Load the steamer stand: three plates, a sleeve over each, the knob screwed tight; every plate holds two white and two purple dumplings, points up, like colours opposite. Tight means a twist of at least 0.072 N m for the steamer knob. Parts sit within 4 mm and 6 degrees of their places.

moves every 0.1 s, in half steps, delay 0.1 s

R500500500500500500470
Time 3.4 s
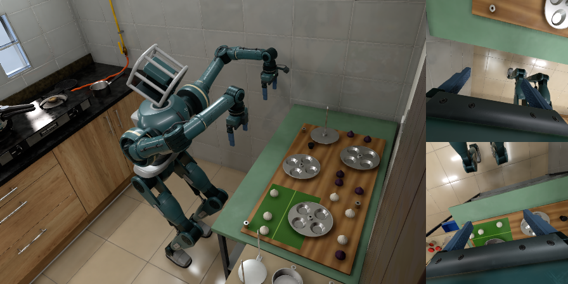C538 R504720533499600501552500586110e449678484 L550724627499600501449500414110e494682674

R498500494499508498500 L492500496
R497500482498518497500 L477500490
R493500465495538491500 L453500481
R488500449495558486500 L428500472
R484500437497570482500 L413500466
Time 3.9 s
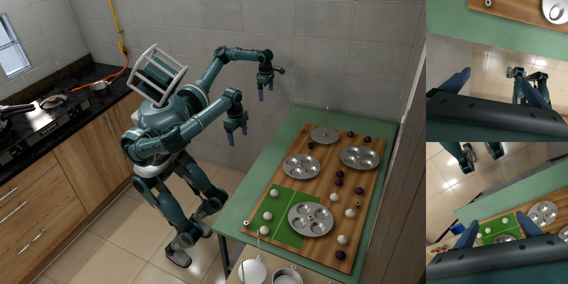C538 R503720525505600497574499568080e443676479 L540724623500600501449500414110e491684677

R485500431497576480500 L408500462
R485500431499578478500e442478464 L404500460
R485502431500578477500 L404500460
R485502431503576475500 L407500461
R486502430506576472500 L411500463
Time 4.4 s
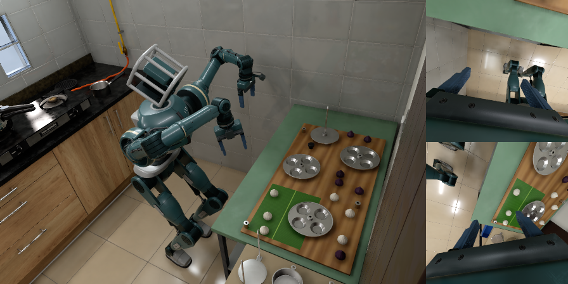C538 R498720506520597487598480501080e428672468 L515724613500600501449501414110e486684680

R485502431508576471500 L426500469
R485504431510574470500e444496473 L449498479
R486504433511572469500 L473500488
R485504431514572466500 L489500496
R485506431519570465500
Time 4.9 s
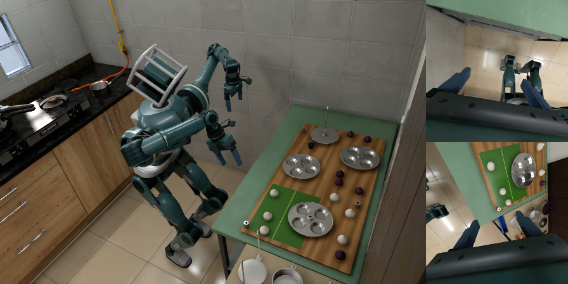C538 R494721487535590476564458436080e412672459 L502724608500600501449501414110e483679679

R485506431520570464500
R485506431520568464500e445518477
R486506433522566460500e446522479
R483506432524566459500e446530476
R483508432528564458500e447536477
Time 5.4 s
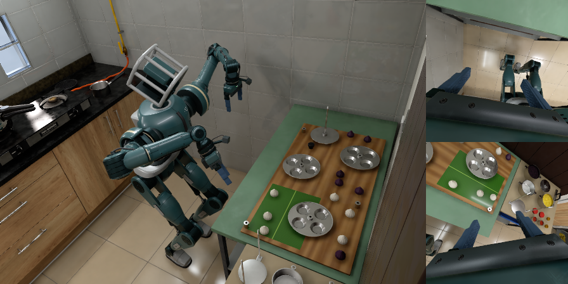C538 R490723469547582468502462407080e399677453 L502724608500600501449500414110e483680679

R486510433530560457500e447540480
R484508434528556458500
R487506447524546466500
R492506463519530475500
R497502480509516485500
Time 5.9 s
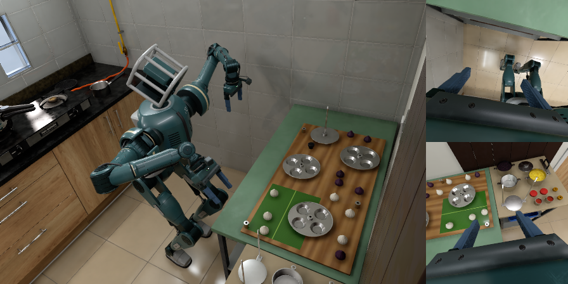C538 R486725452558571461446498416080e384689448 L502724608500600501449500414110e483680679

hold
R500500500500502500500
hold
hold
B501501503
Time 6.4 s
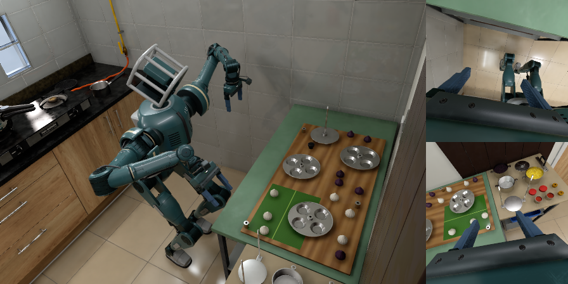C538 R486725451558571459443500418080e384690447 L502724608500600501449501414110e483680679

B504505511
B508511522
B513516532
B516520542
B519525551
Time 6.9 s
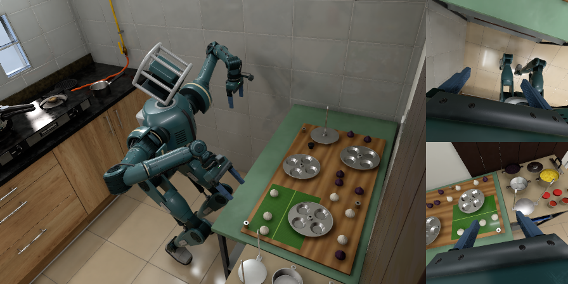C538 R506725462562571465451500413080e404690449 L507724619500600501457501410110e481680689

B521529558
B523532565
B525534570
B527536574
B527538576
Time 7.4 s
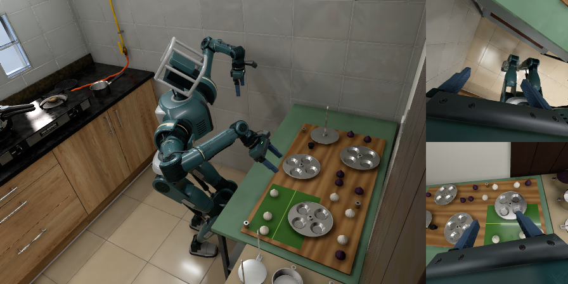C538 R552725500569571482475500403080e457690461 L513724652500600501482501402110e470680713

B527538576
B527537575
B526536573
B524534569
B523531564
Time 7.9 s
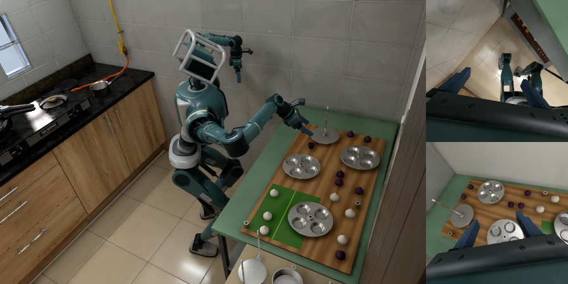C538 R590726555571571502503500400080e510690491 L509724690499600500510500401110e451680736

B521528557
B518524549
B514519540
B511514531
B508510520
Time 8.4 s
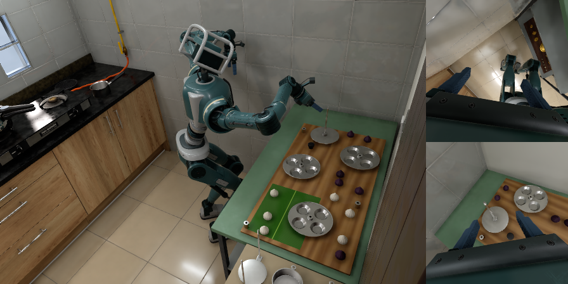C538 R605725594569571515521500402080e538690516 L501724712499600500528500404110e436680747

B504505509
R499500498
hold
hold
hold
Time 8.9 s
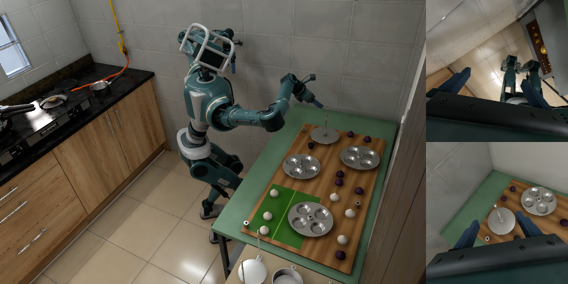C538 R606725597569571516523500403080e540690519 L500724714499600500529501404110e434680748

hold
hold
R505496496500498500500
R511494489500496500500
R526506472500492500500
R541524458500486500460
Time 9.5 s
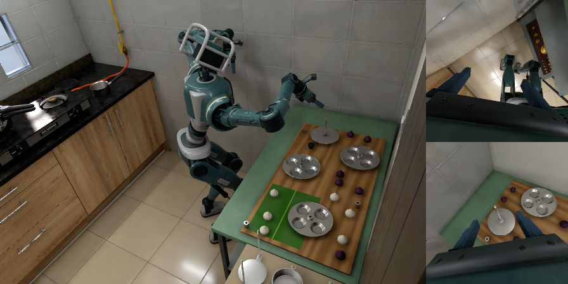C538 R608725596569570518525500403080e538692517 L500724714499600500529500404110e435680748

R552542450500482500460
R557552443500480500462
R559554442500480500500
R558554441500480500500
R558554441500480500500
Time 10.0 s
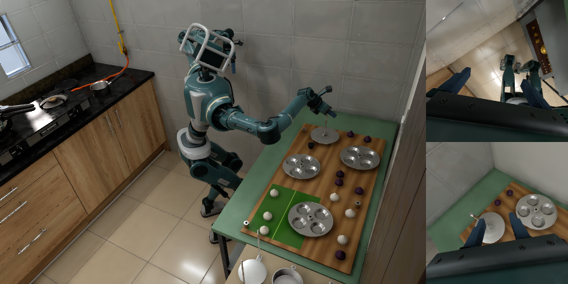C538 R623737581564571530542500409043e535702511 L500724714499600500529500404110e435680748

R557554443500478500500
R557556443499478498500e515508509
R559554442497480500500e522510516
R558552441497480500500e531522521
R555556443500480500500e536524528
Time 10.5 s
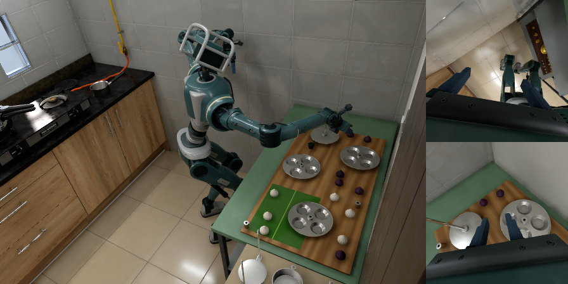C538 R639752565557571542559501419036e540707514 L500724714499600500529500404110e434680748

R553558447500480500500e544530537
R547556453499482498500
R531548468499488498500
R515534483
R507516492
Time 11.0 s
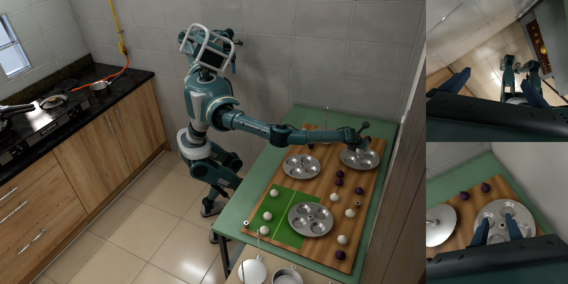C538 R650766553550571550570501429036e549715522 L500724714499600500529500404110e434680748

hold
hold
hold
hold
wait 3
R502512503500498500500
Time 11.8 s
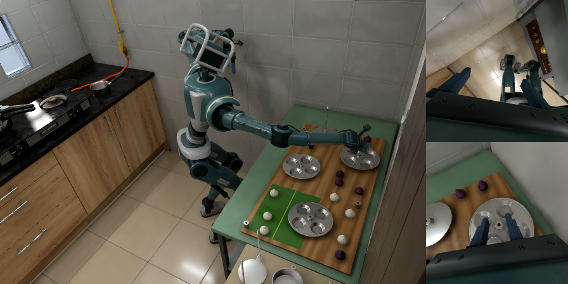C538 R651768552550571550570500429036e550716523 L500724714499600500529501404110e435680748

R505526506
R505540506501498502500
R501546504
R500538500
R500522500
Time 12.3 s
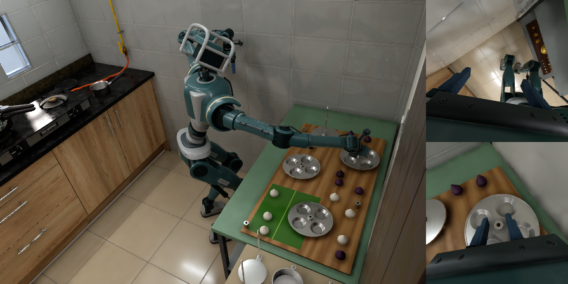C538 R652776554549571551571501430036e552720526 L500724714499600500529501404110e434680748

R498510501
R500504500
hold
R500500500500500500464
hold
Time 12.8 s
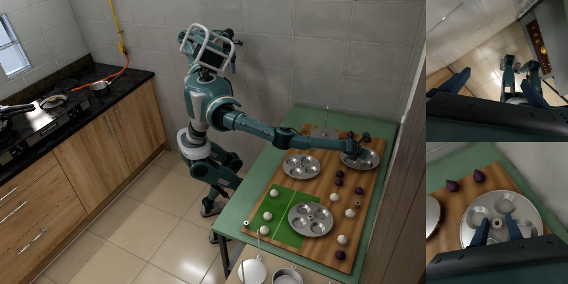C538 R652779553549571551571501430036e552722526 L500724714499600500529501404110e434680748

hold
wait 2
R500500500
hold
hold
R500488500
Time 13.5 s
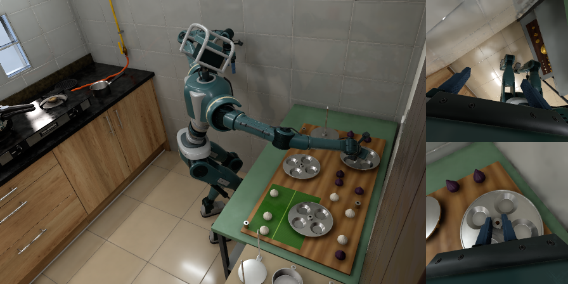C538 R652779553549571551571501430021e552722526 L500724714499600500529501404110e435680748

R498472501
R495446504500502500500
R491424505502506499500
R482412509502514499500
R471412518500520500500
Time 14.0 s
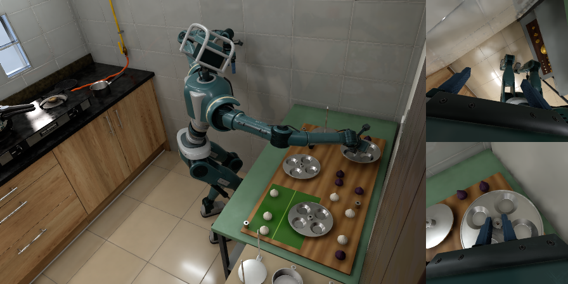C538 R650764555552570548567501426021e547713520 L500724714499600500529501404110e435680748

R461414525500524500500e458448462
R458416527500528500500
R454418528500530500500
R454418528501532502500
R456418529503532500500
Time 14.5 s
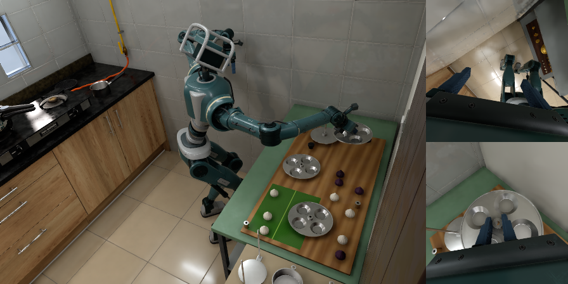C538 R638741562563571532545500411021e536702511 L500724714499600500529501404110e435680748

R458422527500530500500
R465434524500526500500
R477450520501520502500
R494474515501512502500
R503492510500506500500
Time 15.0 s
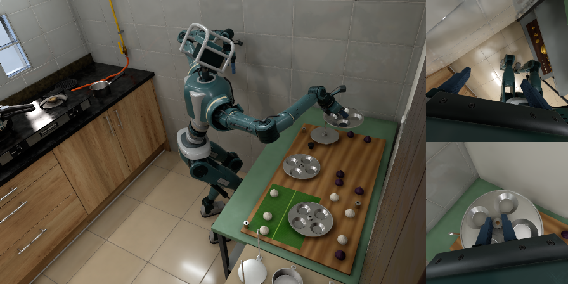C538 R630725568568571518525501403021e534697512 L500724714499600500529501404110e435680748

R505502504e505490506
hold
hold
hold
R496500511
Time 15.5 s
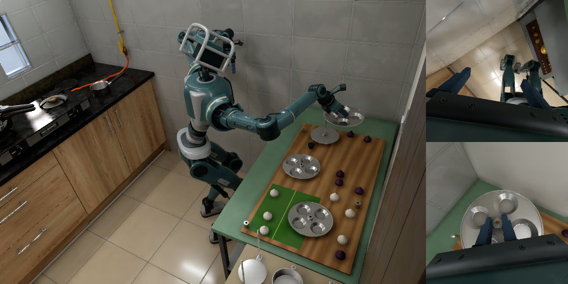C538 R631726568568571517524500403021e535696512 L500724714499600500529501404110e435680748

R494498525
R490498546
R483500566
R478500580
R479500584e526468538
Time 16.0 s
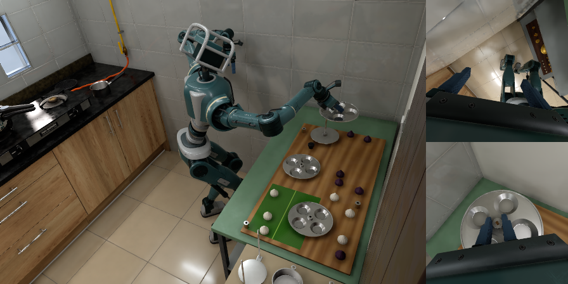C538 R627726583568571517524500403021e539692517 L500724714499600500529501404110e435680748

R481500580e525466539
R482500569e522474536
R486502554e519482531
R490502543
R494504528
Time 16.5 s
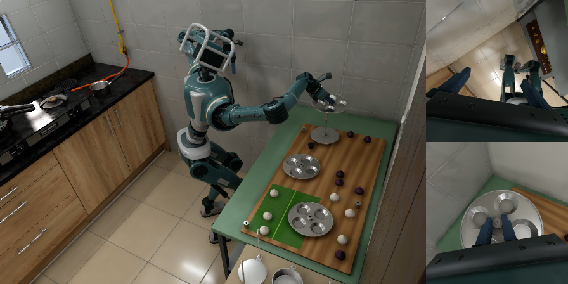C538 R623726600568571517524500403021e545685527 L500724714499600500529501404110e435680748

R495508514
R498514504
R500520500
R500518500
R500514500
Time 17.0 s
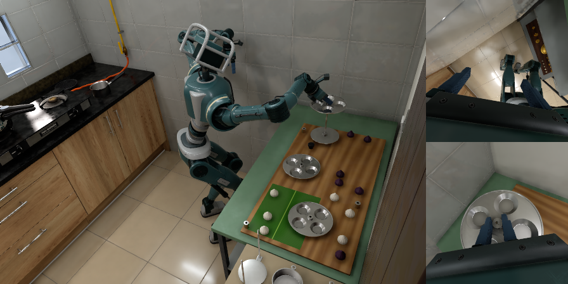C538 R622730602568571517524500403021e547686528 L500724714499600500529501404110e435680748

hold
hold
hold
R500514500
R500530500
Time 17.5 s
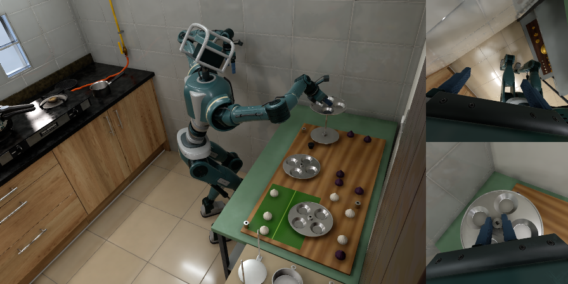C538 R622732602568571517524500403021e547687528 L500724714499600500529501404110e435680748

R500548500
R500562500e508516501
R500568500e510518503
R498568501e513532500
R498568501e514542499
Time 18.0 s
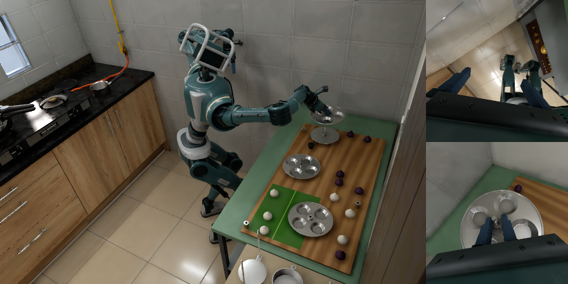C538 R622747602568571517524500403021e549691528 L500724714499600500529500404110e435680748

R500568500
R500568500
R500566500
R499556498
R500544500
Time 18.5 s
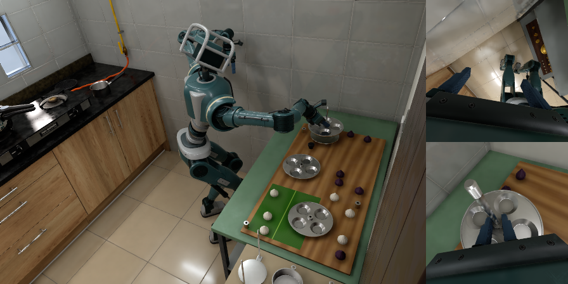C538 R622768602568571517524500403021e553703529 L500724714499600500529500404110e434680748

R500532500e505510504
R500520500e505504506
Re501502502
R500502500500500500513
R500500500
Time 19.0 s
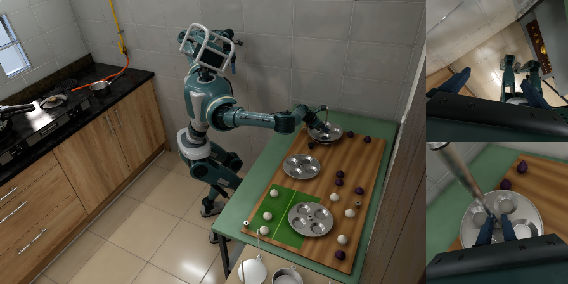C538 R622772602568571517524500403025e554704530 L500724714499600500529500404110e435680748

R500498500
R500496500
hold
hold
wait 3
R486490495
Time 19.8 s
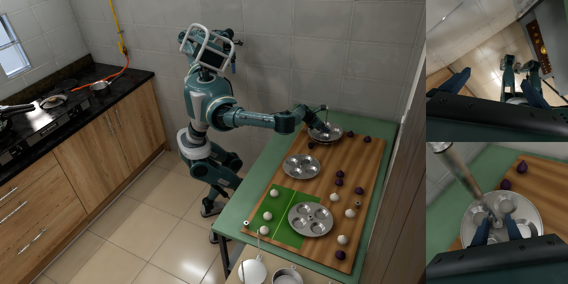C538 R622772602568571517524500403034e554704530 L500724714499600500529501404110e435680748

R469480489
R457468477501496502500
R460464465500494503511
R483474455498490507500
R513486452497486510500
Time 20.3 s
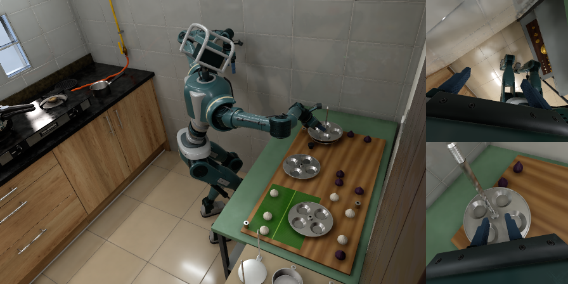C538 R614765596566572519527501404040e545703519 L500724714499600500529500404110e435680748

R548496451496482511500e484510482
R573504457494480512500e504506502
R588506480494480512500
R597502508493480513500
R598502533493480513500
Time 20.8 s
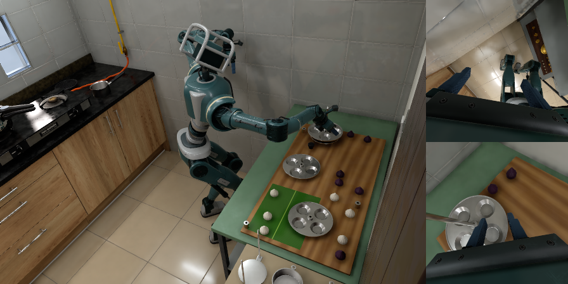C538 R632764586554580527543501410045e550703525 L500724714499600500529501404110e435680748

R594504546493480510500
R581510553493482508500
R569514553493484508500
R547522542495488506500
R524526525
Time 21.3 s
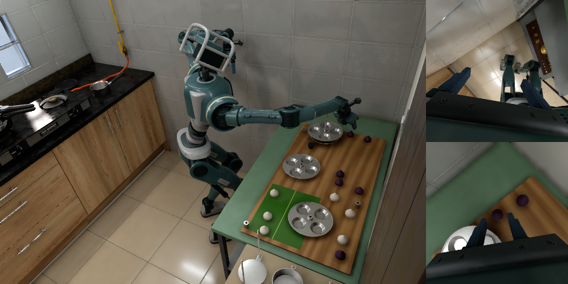C538 R654767599541586530558501418045e565710552 L500724714499600500529501404110e435680748

R510520510
hold
hold
hold
R500512500
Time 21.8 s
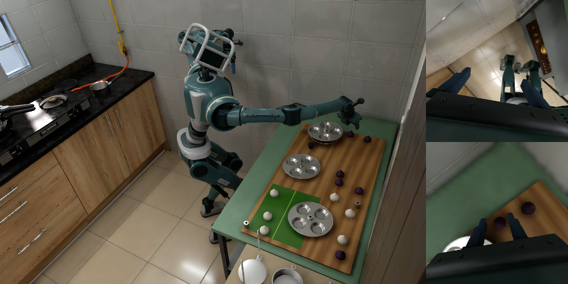C538 R656770601540586530559501419045e566712555 L500724714499600500529501404110e435680748

R500524500500498500500
R498540501
R498548501500500500497
R500540500500500500496
R502524499500500500497
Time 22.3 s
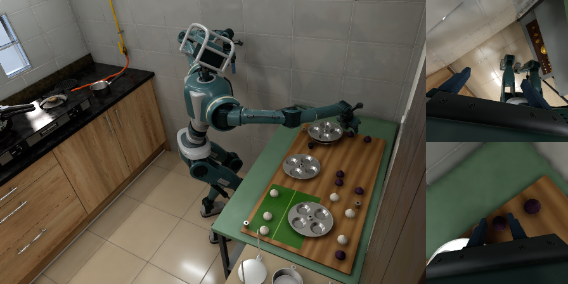C538 R656779601540587530559501419041e566717556 L500724714499600500529501404110e435680748

R500512500
R500504503500500500497
R500500500
R500500500500500500497
hold
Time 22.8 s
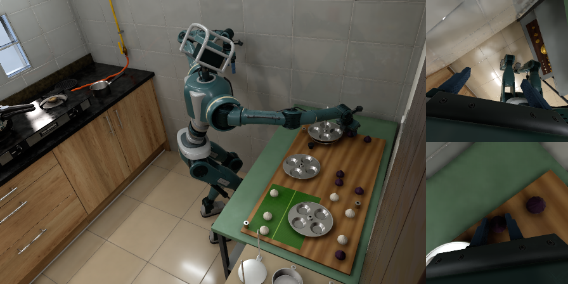C538 R656782601540587530559501419035e566718556 L500724714499600500529500404110e435680748

hold
R500482500500502500497
R498464504500504500500
R493442518500510500500
R490432533500520500500
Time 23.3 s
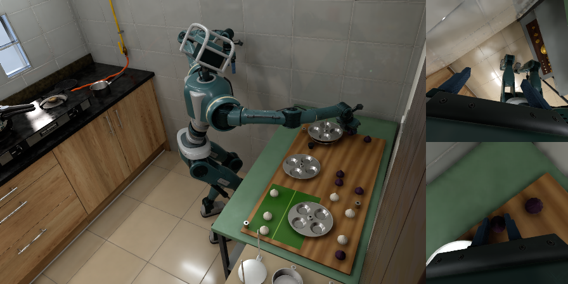C538 R656776602541587529557501418032e566713555 L500724714499600500529501404110e435680748

R484438555500534500497
R474452571500544500496e503436543
R459462574500550500508
R443466567501552502508
R425468547501548502500
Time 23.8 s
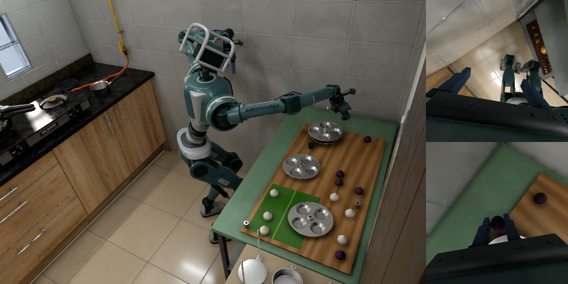C538 R648762619548587512523500403030e566696565 L500724714499600500529501404110e435679748

R411470525500544500500e487454503
R402478504500544500500
R404490490501546502500
R417506478501544502500
R436518469501538502500
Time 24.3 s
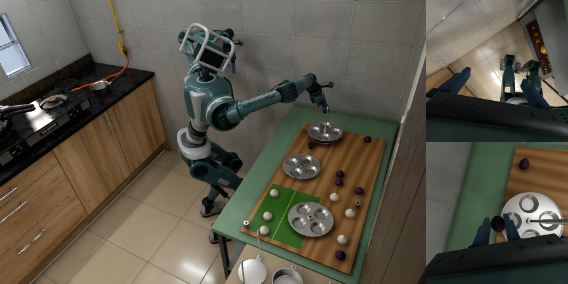C538 R623756622549586491481500402030e562685564 L500724714499600500529500404110e435680748

R465524471501528502500
R490520480500516503500e505514494
R498512491
hold
hold
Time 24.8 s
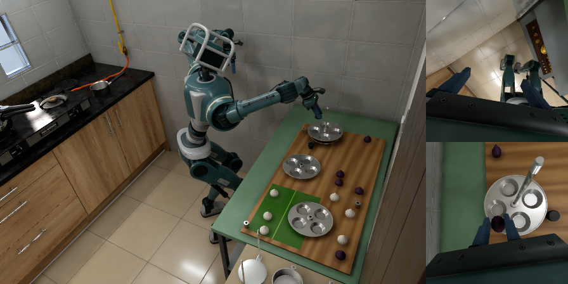C538 R617761617546587482464500407030e562686562 L500724714499600500529501404110e435680748

R518502494
R536504488
R543512484
R542522486502500499500
R525536490e510530500
